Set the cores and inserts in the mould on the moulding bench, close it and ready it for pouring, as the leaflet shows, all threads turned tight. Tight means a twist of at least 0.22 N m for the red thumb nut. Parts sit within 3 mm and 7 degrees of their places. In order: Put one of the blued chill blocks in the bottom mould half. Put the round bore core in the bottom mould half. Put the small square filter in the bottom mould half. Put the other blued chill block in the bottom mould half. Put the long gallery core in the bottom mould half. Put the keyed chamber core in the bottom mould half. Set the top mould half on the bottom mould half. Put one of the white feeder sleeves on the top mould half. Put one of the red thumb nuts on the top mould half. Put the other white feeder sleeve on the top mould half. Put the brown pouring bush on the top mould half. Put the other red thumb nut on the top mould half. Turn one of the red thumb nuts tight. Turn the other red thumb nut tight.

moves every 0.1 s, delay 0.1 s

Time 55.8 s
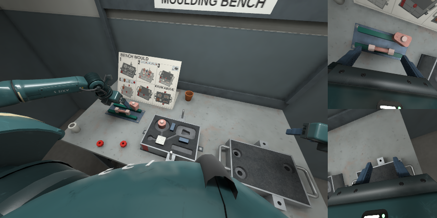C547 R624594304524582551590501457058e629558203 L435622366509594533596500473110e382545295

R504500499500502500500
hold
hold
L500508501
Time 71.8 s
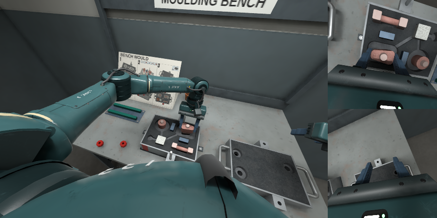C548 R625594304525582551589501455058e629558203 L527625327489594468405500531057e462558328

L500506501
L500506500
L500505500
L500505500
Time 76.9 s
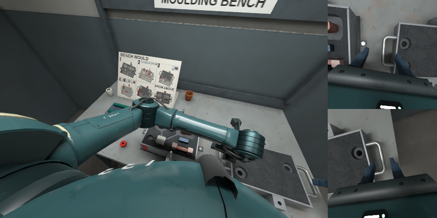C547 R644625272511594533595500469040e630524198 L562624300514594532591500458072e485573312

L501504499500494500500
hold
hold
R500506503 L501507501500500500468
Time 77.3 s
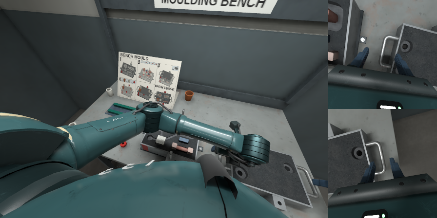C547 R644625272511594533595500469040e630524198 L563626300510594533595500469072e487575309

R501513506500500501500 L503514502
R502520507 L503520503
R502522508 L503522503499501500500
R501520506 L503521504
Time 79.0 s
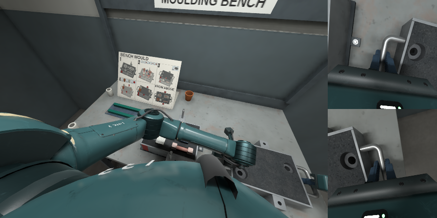C547 R645639277511594532595500468014e630547196 L564640302510594532595501468014e487579306

hold
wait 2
Re501496502
hold
Re501496502
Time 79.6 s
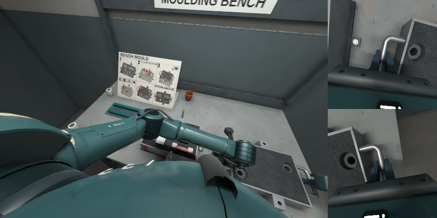C547 R645639277511594532595500468014e630547196 L564641302510594532595501468014e487579306

hold
Re502495504
hold
hold
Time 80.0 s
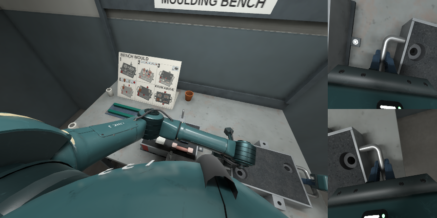C547 R645639277511594532595500468014e630545197 L564641302510594532595501468014e487579306

hold
Re502496502
hold
hold
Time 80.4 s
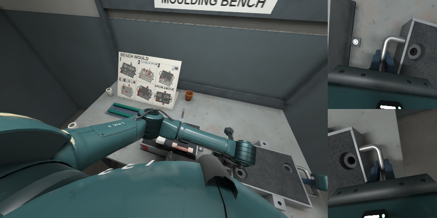C547 R645639277511594532595500468014e631544198 L564641302510594532595501468014e487579306

hold
hold
Re501498501
hold
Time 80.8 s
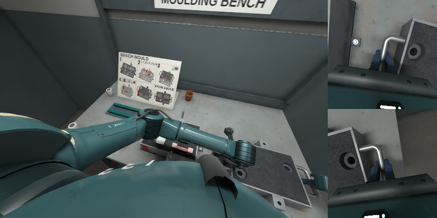C547 R645639277511594532595500468014e631544198 L564641302510594532595501468014e487579306

hold
R499497500 L501496500
R499492500 L501492500
R499482500 L501482499
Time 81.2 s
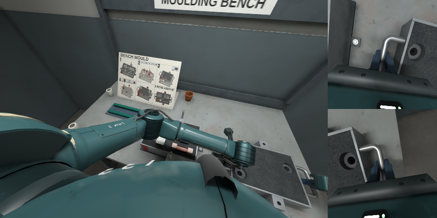C548 R645639277511594532595500468014e630543198 L564641302510594532595501468014e487579306

R499470501 L501469499
R500454502e496484485 L501454499e503487508
R499439501e494485480 L501440498e504479512
R498431500 L500436498e505469516
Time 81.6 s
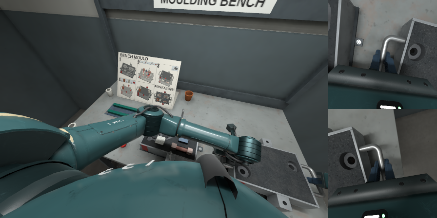C548 R645632276510594531595501469014e629540196 L563632302509594532595501468014e487576308

R496429501502501499500 L498438499e504467515
R486442505 L487445503e496466519
R476453512 L477451508e486464524
R466462517 L467461513e473465528
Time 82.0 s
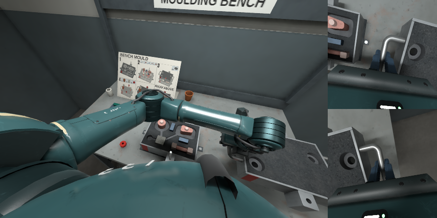C548 R642608277510595531595500469014e627535188 L561610302510594531595501468014e487564315

R458472519 L459472515e465476525
R454481520 L455481517501501499500e458485522
R453487520 L454487517e455481520
R452490520 L454490517e452484517
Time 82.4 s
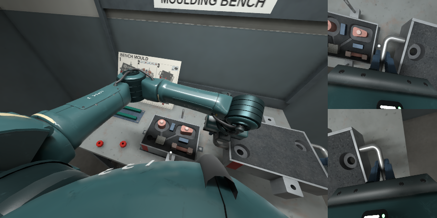C548 R626599283510595531595500469014e629536192 L545601309510594532595500469014e472555325

R452491520 L454491516e451490512
R452491520 L454491517e451493507
R453491519 L455491517e450493503
R453491519 L455491516e449494499
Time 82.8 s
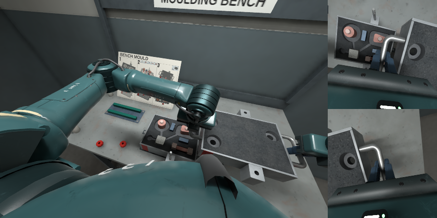C548 R603598292511595531595500469014e632543211 L522600318510594531595500469014e445551330

R452492519 L454491516e447493495
R452492519 L454491516e446491491
R452492519 L454491517e446491486
R452492519503501500500 L454491517
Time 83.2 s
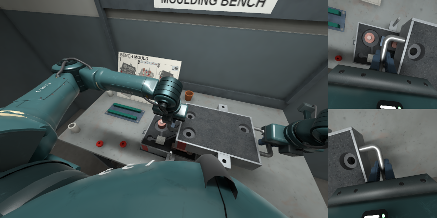C548 R586598299510595530595500469014e631547227 L505600325510594531595500469014e427549328

R452492519 L455491516
R454492519e477506553 L456491515
R456492518e476503548 L458491514501501499500
R462493515e476503540 L464492512
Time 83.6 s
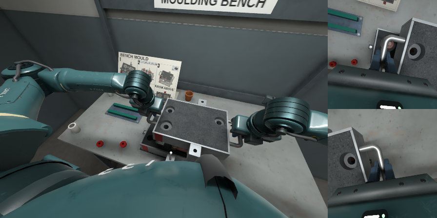C548 R564598308511594531595499469014e621552255 L482600334510594531595501469014e400546314

R468494512e479503531 L471492510
R478495509e484502521 L481494507
R485498505e490501513 L488496503
R492498501e494501507 L495495500
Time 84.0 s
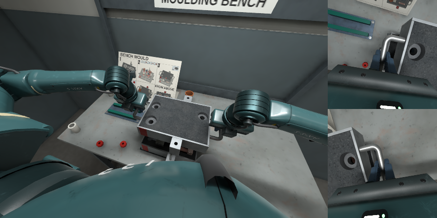C548 R552599313511594531595500469014e615554264 L471601338510594532595500469014e392545308

Re498500503
L502490498501501499500
hold
hold
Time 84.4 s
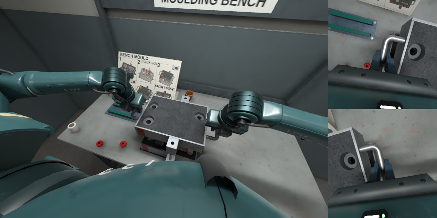C548 R551600313510594531595500469014e613554266 L469602339510594532595501469014e390545306

R499494499 L502492498
R499496498 L502494497
R499498497 L502495497
R499498497 L503495497501502499500
R499498497 L503495498
